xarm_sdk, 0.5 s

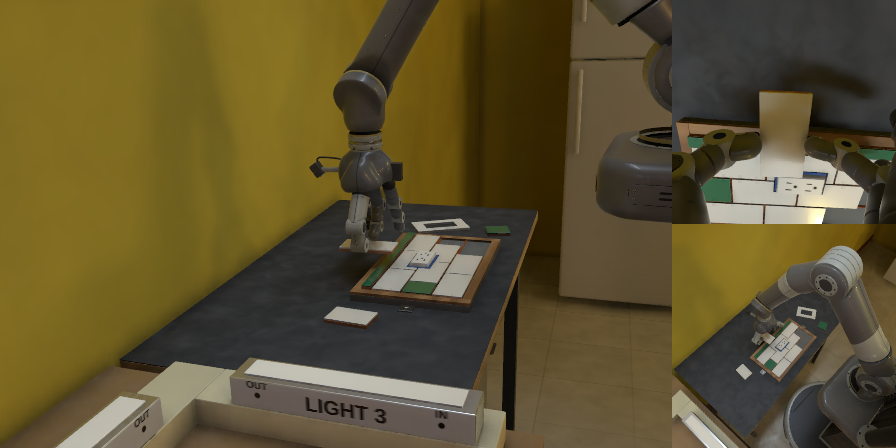R 556 69 57, 0 -1 -100, 13 -99 1, 39, tips 0 -33 158, 30 110 168, 0 30 160, -30 111 168. Base. Camera 50 1175 462, 44 -85 -29, -89 -45 -5
arm.set_servo_cartesian([556.3, 68.5, 56.9, 179.5, -0.1, 7.7])
arm.set_gripper_position(219)
arm.move_thumb(0.0, -32.9, 158.1)
arm.move_index(30.3, 110.4, 167.9)
arm.move_middle(0.0, 29.6, 160.2)
arm.move_ring(-30.3, 110.7, 168.0)
base.move(0.0, 0.0, 0.0)

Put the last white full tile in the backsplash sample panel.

arm.set_servo_cartesian([481.8, -3.5, 56.6, 178.8, 0.3, -36.9])
arm.set_gripper_position(136)
arm.move_thumb(0.0, -30.1, 157.2)
arm.move_index(30.3, 110.0, 168.2)
arm.move_middle(0.0, 26.4, 159.1)
arm.move_ring(-30.3, 110.5, 168.1)
